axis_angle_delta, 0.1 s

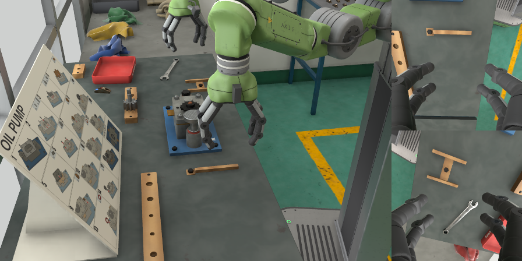R 565 -32 137, 1 1 -100, 84 55 1, 82, tips 18 -52 147, 18 47 147, -18 47 147, -18 -47 147. L 411 494 139, 0 0 -100, -98 -22 0, 76, tips 18 50 147, 18 -42 147, -18 -42 147, -18 42 147. Base. Camera 409 1199 606, 9 -84 -54, -100 -9 -2

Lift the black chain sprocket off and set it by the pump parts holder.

right position: -1.7 -1.9 -1.5; rotation: -0.03 0.03 -1.00 13.9; gripper: 8.4; thumb: 0.0 0.2 0.0; index: 0.0 0.3 0.0; middle: 0.0 0.3 0.0; ring: 0.0 -0.3 0.0
left position: 1.6 -2.3 0.7; rotation: 0.00 0.00 -1.00 22.0; gripper: 6.4; thumb: 0.0 -0.9 0.0; index: 0.0 0.5 0.0; middle: 0.0 0.5 0.0; ring: 0.0 -0.5 0.0
